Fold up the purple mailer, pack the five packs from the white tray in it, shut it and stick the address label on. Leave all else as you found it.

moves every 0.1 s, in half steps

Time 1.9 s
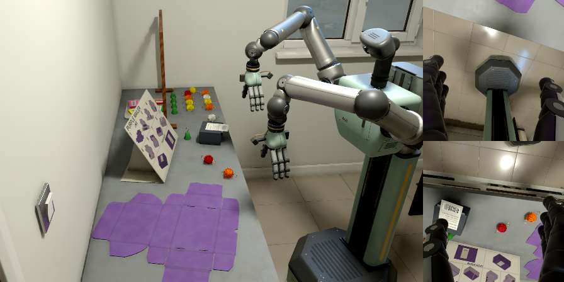C530 R546679661500600499533499406126t500425645i523574647m500574647r477574647e606596709 L559698559500600500467500595126t500576645i523426647m500426647r477426647e623621521

R502498500 L502498500
B501503499
B504510496
R504498496 L504500496 B508520492
B512530489
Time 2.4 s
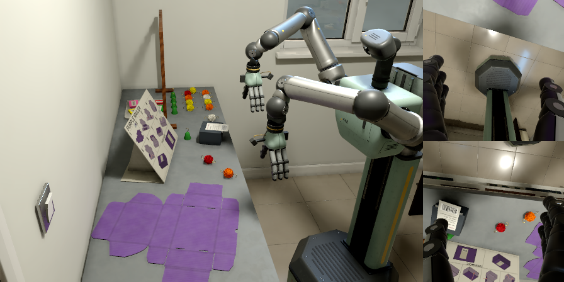C530 R547680658500600499531499405126t500425645i523574647m500574647r477574647e607596705 L558698555500600500469500595126t500576645i523426647m500426647r477426647e622621518

B516540486
B520548482
B523553479
B524557478
B525560477
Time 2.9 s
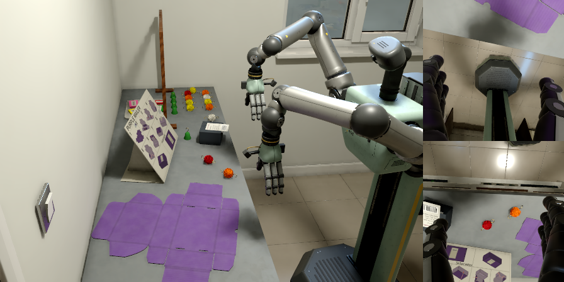C530 R547680637500600499525499403126t500425645i523574647m500574647r477574647e610596682 L551698534500600500476500597126t500576645i523426647m500426647r477426647e612621494

B526562476
B526561477
B525561478
B523555479
B521549481
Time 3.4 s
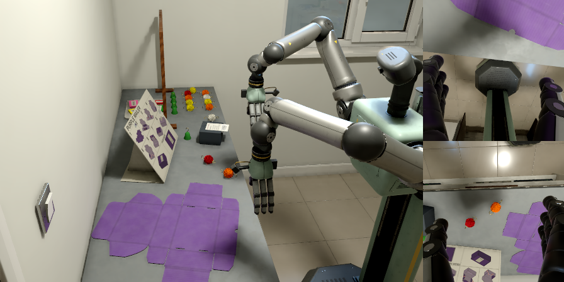C530 R546679613500600499516499401126t500425645i523574647m500574647r477574647e613596653 L540698510500600501484500599126t500576645i523426647m500426647r477426647e598621465

B518542484
B514534487
B510526490
B506516494
hold
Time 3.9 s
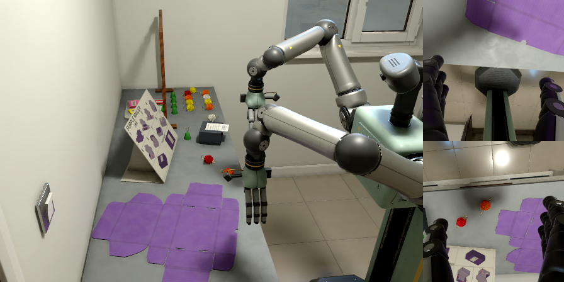C530 R545679602500600499512499401126t500425645i523574647m500574647r477574647e613596638 L535698500500600501488499599126t500576645i523426647m500426647r477426647e590621450

hold
hold
hold
hold
hold
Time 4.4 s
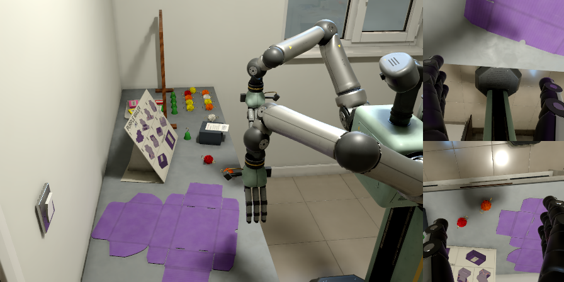C530 R545680604500600499512499401126t500425645i523574647m500574647r477574647e613596638 L535698501500600500488500599126t500576645i523426647m500426647r477426647e590621451

hold
hold
hold
E509510
E530532
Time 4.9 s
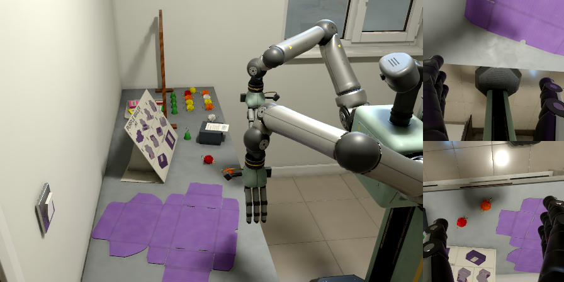C530 R545679603500600499512499401126t500425645i523574647m500574647r477574647e613596638 L535698501500600500488500599126t500576645i523426647m500426647r477426647e590621451

E553555
E561563
E547548
hold
hold
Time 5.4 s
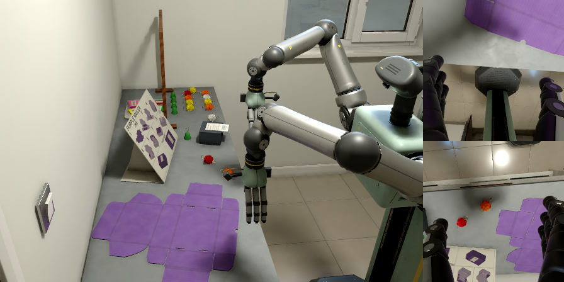C530 R545679603500600499512499401126t500425645i523574647m500574647r477574647e613596638 L535698501500600500488500599126t500576645i523426647m500426647r477426647e590621451

hold
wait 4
R502498500
R501496504500502502500
R500492512498504504500
R499488522498506504500
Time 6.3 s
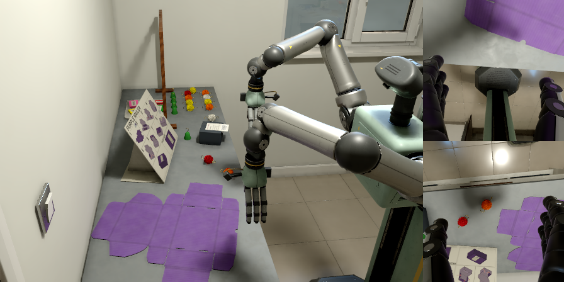C530 R544679605499600498511498401126t500425645i523574647m500574647r477574647e614596639 L535698501500600500488500599126t500576645i523426647m500426647r477426647e590621451

R498486532497510506500
R495486538495512507500e522504521
R496484546493514509500e529506526
R498482552493516511500
R499482558493518511500
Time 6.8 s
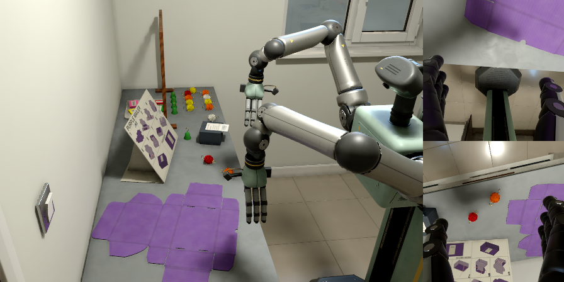C530 R543675616491599493500493400126t500425645i523574647m500574647r477574647e621598646 L535698501500600500488500599126t500576645i523426647m500426647r477426647e590621451

R500484564491520511500e537520539
R503488569488520513500e543524542
R505492571486522512500e545530546
R507498571486522512500e540538547
R507504569484522512500e540544547
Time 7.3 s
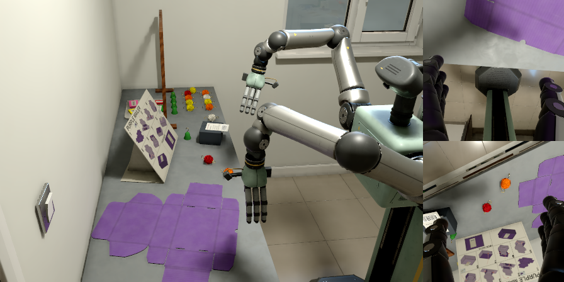C530 R543673634478596484482480404126t500425645i523574647m500574647r477574647e634606659 L535698501500600500488500599126t500576645i523426647m500426647r477426647e590621451

R508512567483522510500
R508520562483522510500
R507528555481520510500
R504536547481518508500
R500544536479516505500
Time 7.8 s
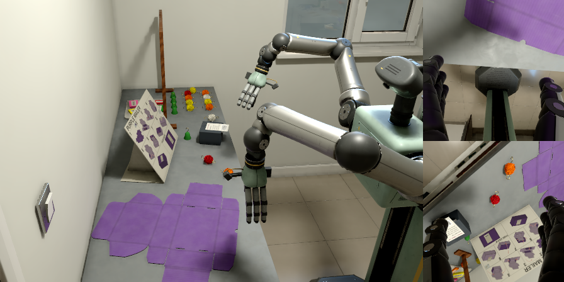C530 R543680650466590472467461414126t500425645i523574647m500574647r477574647e643624673 L535698501500600500488500599126t500576645i523426647m500426647r477426647e590621451

R495550524479514505500
R489554509479512505500e500580532
R483556494479508503500e486582529
R476558481480504501500e473580523
R470556468482502502500e466580518
